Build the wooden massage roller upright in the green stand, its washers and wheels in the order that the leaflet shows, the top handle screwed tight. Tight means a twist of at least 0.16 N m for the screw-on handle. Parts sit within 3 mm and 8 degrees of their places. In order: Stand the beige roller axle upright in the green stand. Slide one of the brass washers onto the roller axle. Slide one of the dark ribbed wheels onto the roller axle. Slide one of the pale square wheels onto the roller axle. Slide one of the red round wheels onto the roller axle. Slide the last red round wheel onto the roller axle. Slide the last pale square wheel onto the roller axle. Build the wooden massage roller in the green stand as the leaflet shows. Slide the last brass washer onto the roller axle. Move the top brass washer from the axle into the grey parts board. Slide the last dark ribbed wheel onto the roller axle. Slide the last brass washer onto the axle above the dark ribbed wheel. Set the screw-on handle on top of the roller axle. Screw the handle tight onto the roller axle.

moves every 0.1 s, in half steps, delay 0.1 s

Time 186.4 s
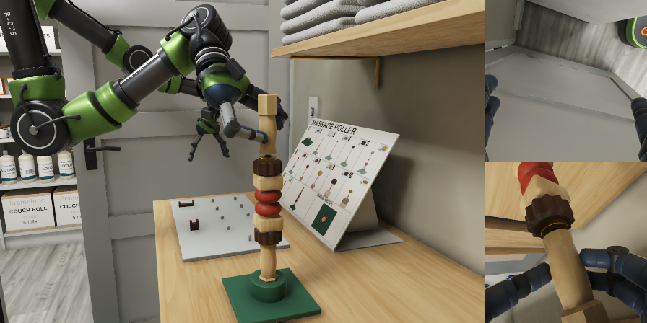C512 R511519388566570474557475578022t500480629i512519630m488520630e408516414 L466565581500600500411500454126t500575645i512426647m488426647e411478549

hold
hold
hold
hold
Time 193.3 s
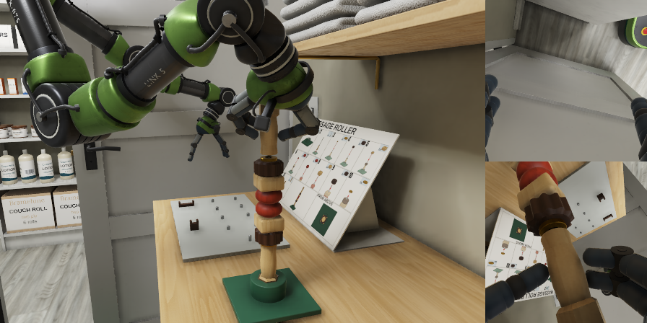C512 R510518391492571570404476514029t500476629i512523630m488523631e429509394 L466565581500600500411500454126t500575645i512426647m488426647e410479549

R496500499
R496502499
hold
hold
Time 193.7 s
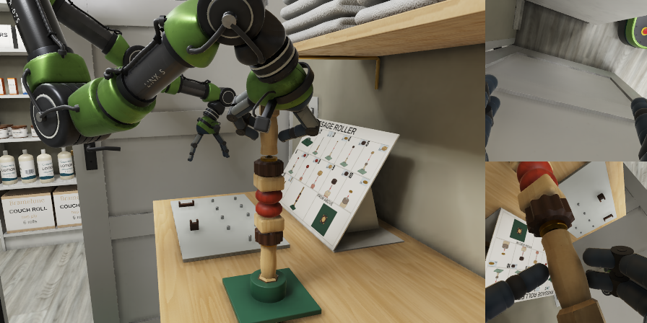C512 R510518391492571570404476514029t500476629i512523630m488523631e428509394 L466565580500600500411500454126t500575645i512426647m488426647e410478549

hold
R496496501500504500500t500504500i500496500m500495499
R496496501500510500500i500495500
R496496501500516500500t500505500m500495500
R496496501500528500500t500499500i500495500m500501500
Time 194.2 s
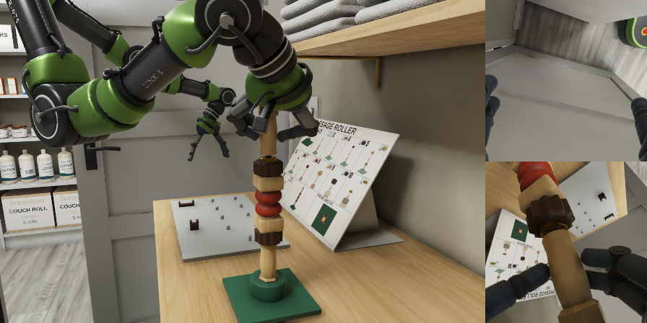C512 R510519391494570571404476516025t500478629i512520630m488520631e428509395 L466565581500600500411500454126t500575645i512426647m488426647e410478549

R496498501500564500500t500502498i500499499m500498499
R497500503500602500500t500506497i500498499m500496498
R495498503500628500500t500508496i500498498m500495497
R495496505498636499500i500497499m500494498
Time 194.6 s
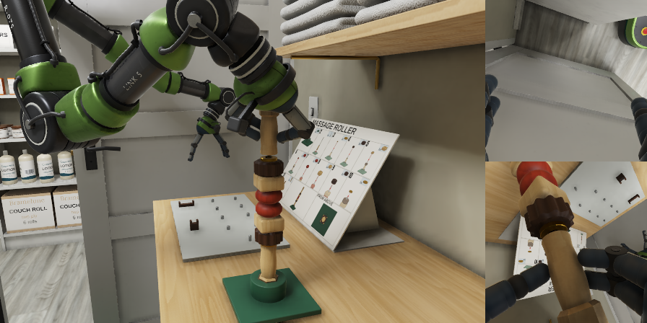C512 R510519390517571569415475547023t500479629i512519630m488520631e419513400 L466565580500600500411500454126t500575645i512426647m488426647e410478549

R495496503498638499500i500496498
R498496501498640499500
R498496499499640498500
R499496498499638498500
